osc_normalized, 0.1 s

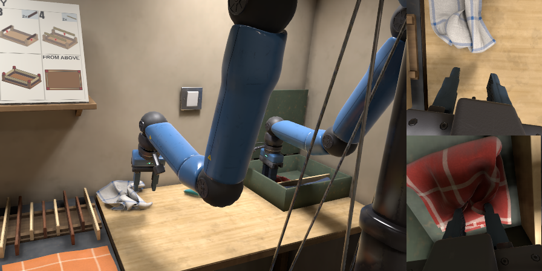R 573 -247 37, 3 0 -100, -99 9 -3, 32. L 536 269 108, 31 0 -95, -17 -98 -6, 44. Base. Camera -424 577 549, 85 -45 -26, -45 -89 5

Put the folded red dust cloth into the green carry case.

[0.005, 0.002, -0.006, 0.000, 0.000, 0.000, 0.31, 0.000, 0.000, 0.000, 0.000, 0.000, 0.000, 0.06, 0.000, 0.000, 0.000]
